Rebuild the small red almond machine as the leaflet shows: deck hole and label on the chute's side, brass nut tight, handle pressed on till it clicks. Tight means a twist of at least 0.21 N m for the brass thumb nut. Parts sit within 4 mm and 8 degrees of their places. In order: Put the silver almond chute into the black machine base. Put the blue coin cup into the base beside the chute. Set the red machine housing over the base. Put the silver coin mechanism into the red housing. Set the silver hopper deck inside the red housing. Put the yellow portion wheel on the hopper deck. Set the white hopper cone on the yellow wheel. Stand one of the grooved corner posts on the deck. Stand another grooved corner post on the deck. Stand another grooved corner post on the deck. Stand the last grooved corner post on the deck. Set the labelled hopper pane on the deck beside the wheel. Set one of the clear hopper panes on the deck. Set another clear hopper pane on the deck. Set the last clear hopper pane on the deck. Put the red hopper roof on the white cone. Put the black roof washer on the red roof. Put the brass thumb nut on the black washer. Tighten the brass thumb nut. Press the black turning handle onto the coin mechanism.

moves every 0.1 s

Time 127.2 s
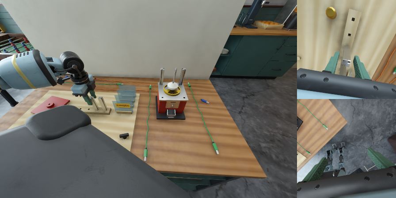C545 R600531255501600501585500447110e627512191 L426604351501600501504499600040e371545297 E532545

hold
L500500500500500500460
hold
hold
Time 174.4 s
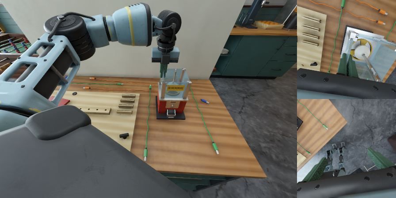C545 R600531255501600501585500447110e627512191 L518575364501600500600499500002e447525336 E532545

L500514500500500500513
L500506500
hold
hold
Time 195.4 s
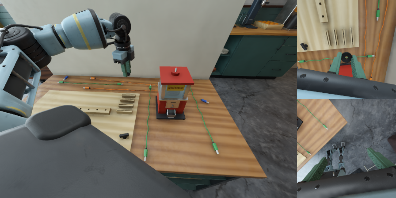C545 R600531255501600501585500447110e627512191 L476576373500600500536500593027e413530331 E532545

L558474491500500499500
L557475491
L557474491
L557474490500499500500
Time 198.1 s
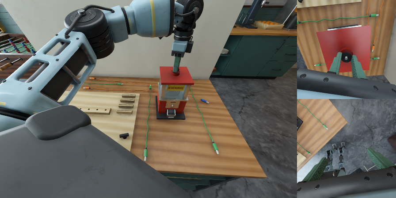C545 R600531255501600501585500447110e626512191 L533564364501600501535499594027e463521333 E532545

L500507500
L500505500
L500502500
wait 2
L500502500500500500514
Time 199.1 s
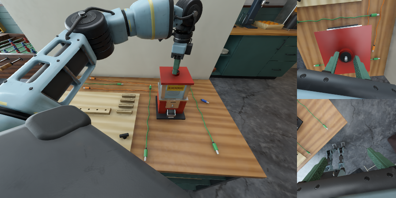C545 R600531255501600501585500447110e626512191 L533566364501600501535499594041e463522333 E532545

L500492500
L500486500
L500483499
L493483498500499500513
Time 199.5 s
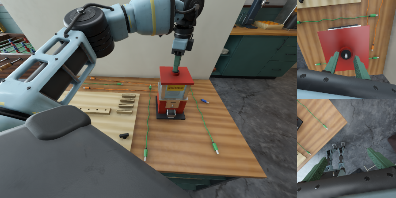C545 R600531255501600501585500447110e626512191 L533561364501600501535499594041e464520332 E532545

L481483496500497500500
L466494493500495500500
L453510490500493500500
L445523488499492501500e438508506
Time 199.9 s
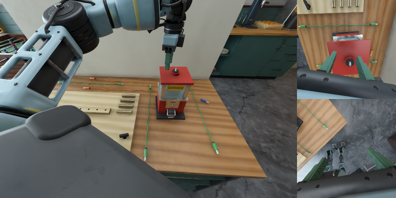C545 R600531255500600501585500447110e626512191 L520559361501600501528498596054e449519334 E532545

L442527488499492501500e437509502
L443526487499492500500
L443526487500492500500
L443526487500492500500
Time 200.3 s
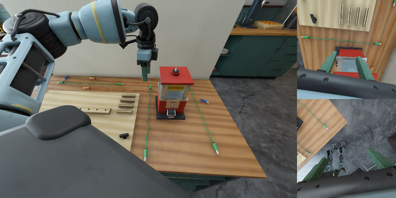C545 R600531255500600501585500447110e626512191 L496570356501600501517499599054e422524333 E532545

L443526487499492500500
L443526487499492500500
L443526487499492501500
L444526487499492501500
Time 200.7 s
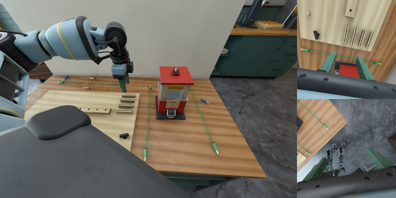C545 R600531255500600501585500447110e626512191 L471582350501600501505499600054e399533325 E532545

L444526487500492500500
L443526487500492500500
L443526487500492501500
L444525488500492501500
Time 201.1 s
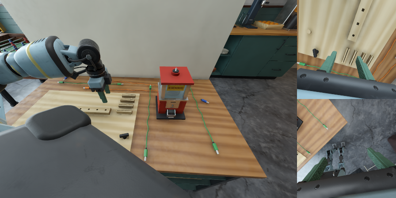C545 R600531255501600501585500447110e627512191 L447593344501600501493499600054e379543308 E532545

L444525488500492500500
L444525487500492500500e472520449
L444526487499492501500e477520448
L444526487499492500500e482518448
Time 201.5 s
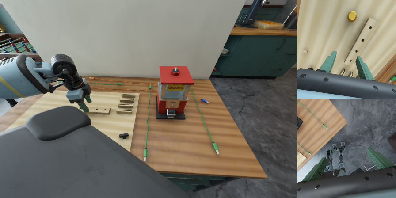C545 R599531255500600501585500447110e626512191 L423604339501600501481500598054e366551286 E532545

L444525488500492500500e485513450
L450526489500493501500e490509459
L461526491500495501500e495507471
L476520495500497500500
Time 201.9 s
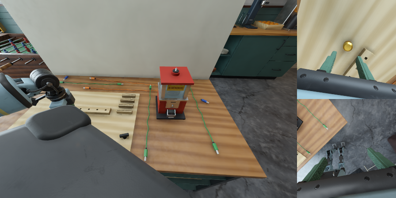C545 R600531255501600501585500447110e627512191 L404614335501600500472500596054e362556269 E532545

L490510498
hold
hold
hold
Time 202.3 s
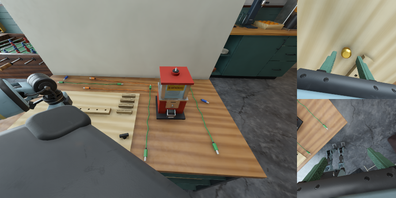C545 R600531255501600501585500447110e626512191 L400618334501600500470500595054e361556267 E532545

L500500500
L500504500
L500512500500499500500
L500518500
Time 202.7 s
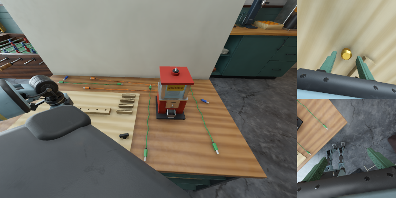C545 R600531255501600501585500447110e626512191 L400621334501600500469500595054e361556267 E532545

L499520499
L499515499
L500507500
hold
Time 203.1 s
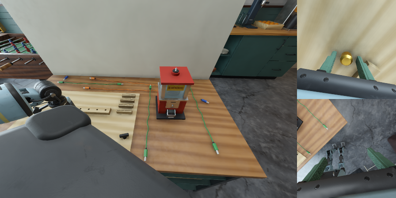C545 R600531255501600501585500447110e626512191 L400627334501600500469500595054e361556268 E532545

hold
L500500500500500500460
L500500500500500500460e500504499
L500500500500500500460
L500499500500500500460
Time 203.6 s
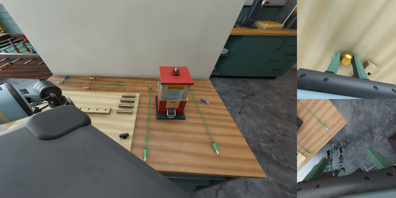C545 R600531255501600501585500447110e626512191 L400627334501600500469500595031e361557268 E532545

hold
L500500500
L500500500
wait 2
L500494500
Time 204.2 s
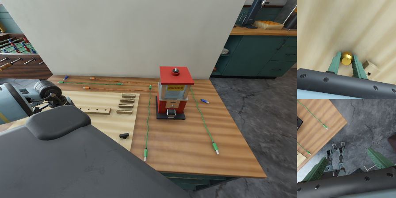C545 R600531255501600501585500447110e626512191 L400626334501600500469500595031e361557268 E532545

L501486500
L508475502500496500500
L518467504500490500500e502499510
L534466507500482501500e504499524
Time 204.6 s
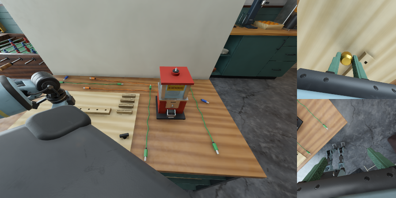C545 R600531255501600501585500447110e627512191 L405615335501600501460500592031e362556269 E532545

L546470511500476500500e508496537
L552473512500473500500
L554473512500471500500
L554473512500471500500
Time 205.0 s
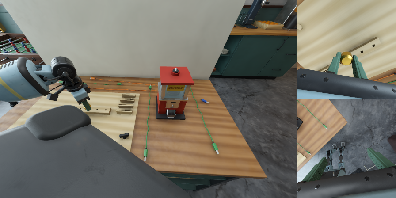C545 R600531255501600501585500447110e626512191 L427603340500600501427500568031e367552288 E532545

L554473512500471499500
L554473512500471499500
L554473512500471500500
L554473512500471500500
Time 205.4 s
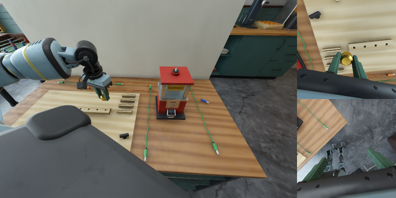C545 R600531255501600501585500447110e627512191 L450591345500600501405500532031e379543309 E532545

L553473512500471499500e540474539
L553473512500471499500e543472534
L554472513500471500500
L554473512500471500500
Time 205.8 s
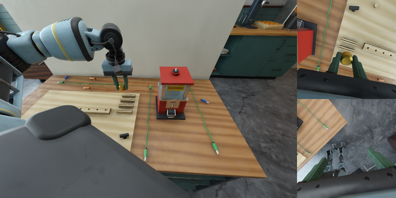C545 R600531255501600501585500447110e627512191 L473580350500600500401500490031e398531324 E532545

L553474512501471500500
L553473512501472500500
L553473512500472499500
L553473512500471499500e552477508
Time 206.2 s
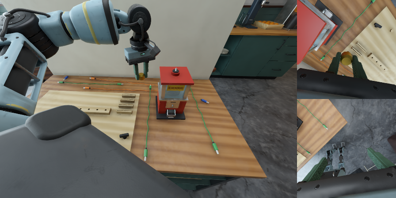C545 R600531255501600501585500447110e626512191 L496568355501600500413501450031e420523332 E532545

L554473512501471500500
L554472512501472500500
L554474512500472500500
L554474513501471500500
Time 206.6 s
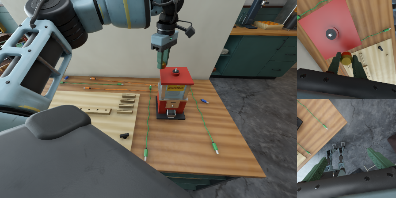C545 R600532255501600501585500447110e627512191 L519557361500600500442500419031e445515333 E532545

L551480512501473500500
L538501509501480499500
L522521505501487499500
L508520504
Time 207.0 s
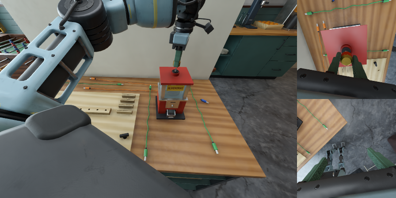C545 R600532255501600501585500447110e626512191 L533559364501600501466501406031e464515330 E532545

L501507502
L499500500500500500500
hold
L500500500
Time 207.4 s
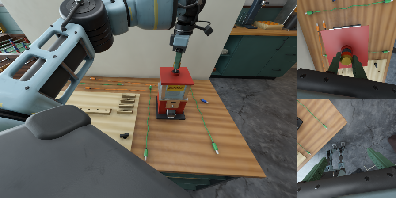C545 R600532255501600501585500447110e627512191 L534559364501600501466501406031e465516330 E532545

L500501500
L500503499
L500503499
L500504499
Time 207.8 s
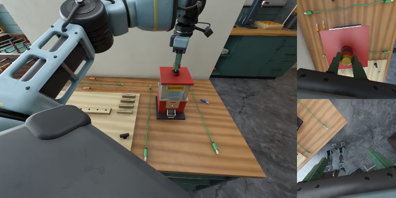C545 R600532255501600501585500447110e627512191 L534560364501600501466501406031e465516330 E532545

L500505500
L500506500
L500506500
L500505500
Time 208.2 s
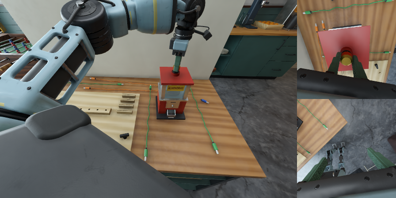C545 R600532255501600501585500447110e627512191 L534563364501600501466501406031e464517331 E532545

L500503500
hold
hold
L500501500500524500500
L500501500500549500500
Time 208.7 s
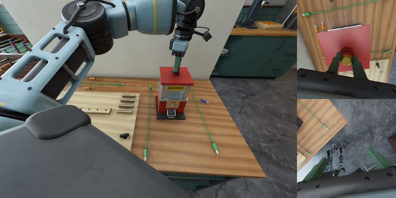C545 R600532255501600501585500447110e627512191 L534564364501600501454501411031e464518331 E532545

L500501500500559500500
L500500500500560500500
L500500500500561500500
L500500500500561500500
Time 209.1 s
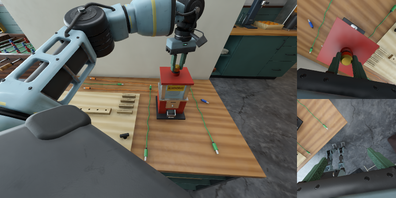C545 R600532255501600501585500447110e627512191 L534564364501600501402501479031e464520332 E532545

L500500501500560500500
L500500501500560500500e501502501
L501500501500560500500
L501500501500560500500
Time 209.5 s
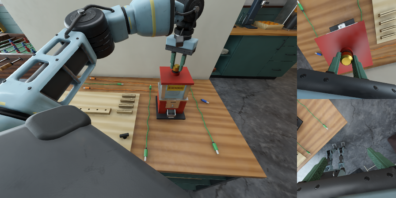C545 R600531255501600501585500447110e627512191 L533563364501600500422500563031e464521333 E532545

L501500501500560500500
L501500500500560500500
L501500500500560500500
L502500500500560500500
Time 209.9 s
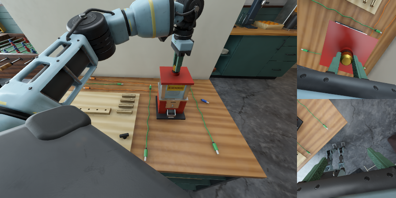C545 R600531255501600501585500447110e627512191 L533563364501600500499500600031e464523333 E532545

L502500500500560500500e501500499
L502500500500561500500
L502500500500560500500
L502500499500560500500
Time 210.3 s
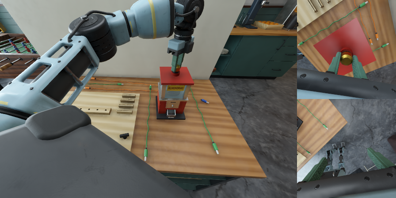C545 R600531255501600501585500447110e627512191 L533563364501600500577499564031e464524333 E532545

L502500499500560500500
L502500499500561500500
L501500499500561500500
L501500499500560500500
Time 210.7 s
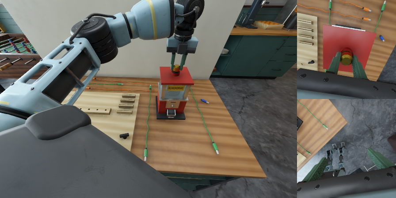C545 R600531255501600501585500447110e627512191 L533563364501600501598499480031e465526333 E532545

L501500499500560500500
L501500499500556500500
L501500499500536500500
L500500499500514500500
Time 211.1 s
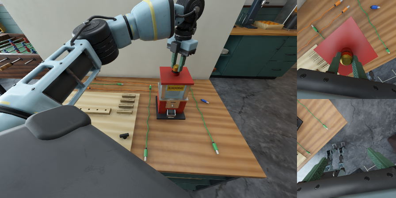C545 R600531255501600501585500447110e627512191 L534563364501600501562500421031e465527334 E532545

hold
hold
L500501499500500500511
hold
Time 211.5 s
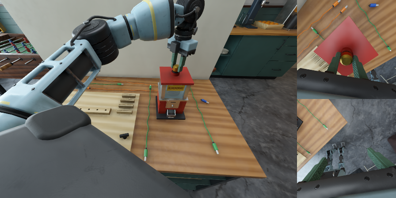C545 R600531255501600501585500447110e627512191 L534564364501600501557500418040e465527334 E532545

L500500500
hold
L500500500500495500500
L500500500500475500500
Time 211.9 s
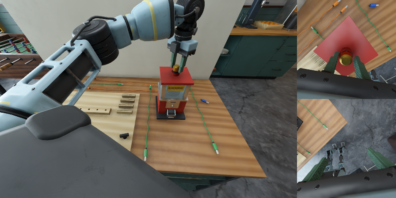C545 R600531255501600501585500447110e627512191 L534564364501600501559500419042e465527334 E532545

L499500500500453500500e500495500
L499500501500443500500
L500500500500441500500
L500499500500441500500
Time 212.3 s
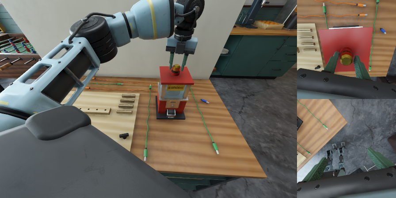C545 R599531255501600501585500447110e626512191 L533563364501600501598500483042e464525333 E532545

L500500500500440500500
L500500500500440500500
L500500500500440500500
L500500500500441500500e500495499
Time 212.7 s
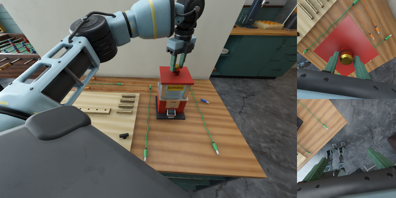C545 R599531255501600501585500447110e626512191 L533563364500600500576500565042e465525333 E532545

L499500500501441500500
L499500500501440500500
L500501500500440500500
L500500500500440500500
